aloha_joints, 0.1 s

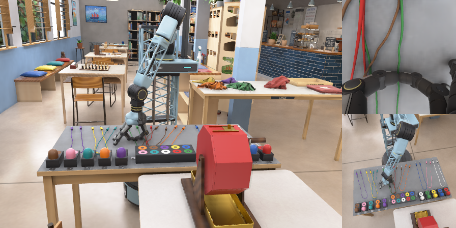R joints 8 64 -25 103 47 26 24, 605 -311 7, -5 -5 -100, 1 -100 5, 0, tips 0 -12 158, 30 109 169, 0 7 161, -30 105 172. Torso joints 634. Base. Camera 1984 -549 614, -91 29 -31, 30 95 4
[0.139, 1.109, -0.445, 1.792, 0.828, 0.453, 0.422, 0.00, 0.000, -0.012, 0.158, 0.030, 0.109, 0.169, 0.000, 0.007, 0.161, -0.030, 0.105, 0.172, 0.634, 0.000, 0.000, 0.000]

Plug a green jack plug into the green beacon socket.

[0.142, 1.065, -0.455, 1.809, 0.812, 0.494, 0.424, 0.00, 0.000, -0.005, 0.154, 0.030, 0.100, 0.174, 0.000, -0.005, 0.153, -0.030, 0.108, 0.170, 0.634, 0.000, 0.000, 0.000]
